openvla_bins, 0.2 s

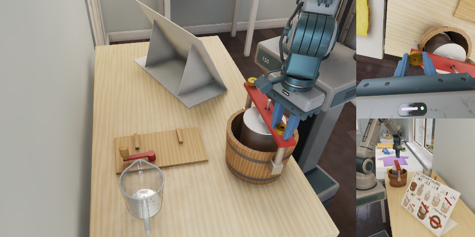R 234 21 689, 0 75 66, -50 -57 65, 28. Base. Camera 724, 0 -75 -66

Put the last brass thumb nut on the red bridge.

139 127 135 128 128 128 0 128 128 128
